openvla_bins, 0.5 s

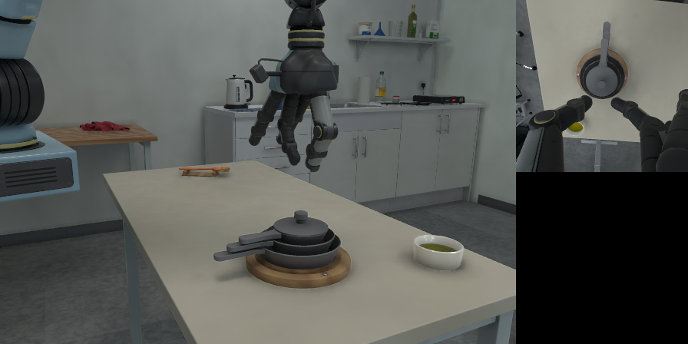R 78 -30 744, 0 97 22, -47 -20 86, 32, tips 0 -29 175, 30 125 157, 0 26 178, -30 123 159. Camera 336, 1 -98 -22

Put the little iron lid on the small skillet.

done
